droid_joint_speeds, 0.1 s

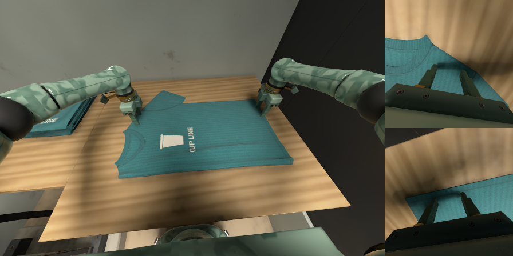R joints 99 42 -106 55 124 -86 -51, 627 -394 26, 1 0 -100, -100 1 -1, 55. L joints 95 28 -98 63 117 -93 -27, 630 221 25, 0 0 -100, 100 0 0, 55. Torso joints 238. Base. Head -5 52. Camera 185 -7 485, 61 -5 -79, -9 -100 0

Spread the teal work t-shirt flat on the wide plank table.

[-0.09, -0.04, 0.02, -0.10, -0.03, 0.07, -0.07, 0.50, -0.07, -0.03, 0.01, -0.06, -0.06, 0.07, -0.05, 0.50, 0.000, 0.000, 0.000, 0.00, 0.00, 0.00]
